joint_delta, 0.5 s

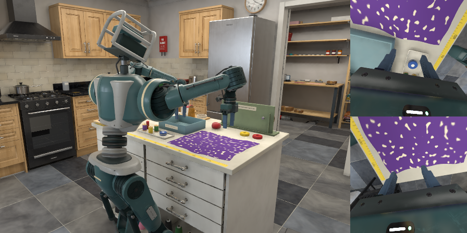R joints 116 46 -124 91 -72 77 -54, 499 -276 154, -1 -1 -100, 100 4 -1, 62. L joints 113 18 -121 85 -64 71 -31, 499 83 143, -1 0 -100, -100 -4 1, 62. Torso joints 442. Base. Camera -635 -977 512, 70 68 -23, 70 -72 0

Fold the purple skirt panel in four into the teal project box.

R347443516275490440345500 L389408494332481471454500 B500500500
